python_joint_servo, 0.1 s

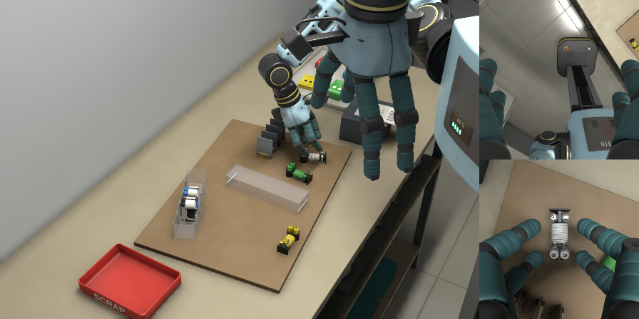R joints 52 101 -96 104 98 -69 -70, 182 -490 67, -39 16 -91, 38 92 0, 33, tips 19 -24 131, 19 24 131, -19 25 131, -19 -24 131. L joints 156 10 -147 47 -24 115 -72, 462 196 634, 0 0 -100, 0 -100 0, 112, tips 19 66 131, 19 -66 131, -19 -66 131, -19 66 131. Torso joints 777. Base. Camera 766 705 1040, -25 -75 -61, -95 32 0
right.servo_j([0.900, 1.770, -1.671, 1.818, 1.706, -1.207, -1.220])
right.gripper.move(0.033)
right.move_thumb(0.019, -0.024, 0.131)
right.move_index(0.019, 0.024, 0.131)
right.move_middle(-0.019, 0.025, 0.131)
right.move_ring(-0.019, -0.024, 0.131)
left.servo_j([2.714, 0.176, -2.558, 0.821, -0.410, 2.004, -1.260])
left.gripper.move(0.112)
left.move_thumb(0.019, 0.066, 0.131)
left.move_index(0.019, -0.066, 0.131)
left.move_middle(-0.019, -0.066, 0.131)
left.move_ring(-0.019, 0.066, 0.131)
torso.move(0.777)
base.move(0.000, 0.000, 0.000)

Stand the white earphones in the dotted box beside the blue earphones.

right.servo_j([0.886, 1.729, -1.691, 1.775, 1.707, -1.173, -1.227])
right.move_index(0.019, 0.025, 0.131)
right.move_ring(-0.019, -0.025, 0.131)
left.servo_j([2.713, 0.175, -2.558, 0.819, -0.410, 2.005, -1.260])
